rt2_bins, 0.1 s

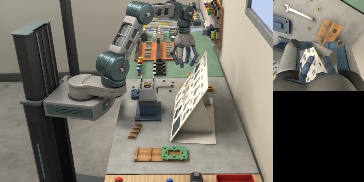R 481 344 979, 2 -5 -100, 98 -17 2, 54, tips 0 -37 158, 36 0 158, 0 37 157, -36 0 157. Base. Camera 767 -1436 1713, -27 86 -44, 96 27 -5

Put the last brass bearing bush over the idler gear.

0 141 139 120 130 129 114 169 128 128 128 128 128 128 128 128 128 128 128 128 128 128 128
